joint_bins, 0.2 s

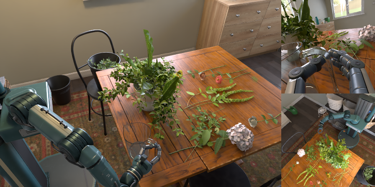R joints 70 -15 92 47 -85 -90 138, 539 -349 127, 85 52 5, 52 -84 -14, 3, tips 0 -9 120, 10 7 122, -10 10 123. Torso joints 645. Camera 300 -785 858, 27 70 -66, 93 -36 0

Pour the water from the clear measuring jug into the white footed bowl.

143 111 91 193 147 136 105 0 128 128 128 128 128 128 128 127 128 128
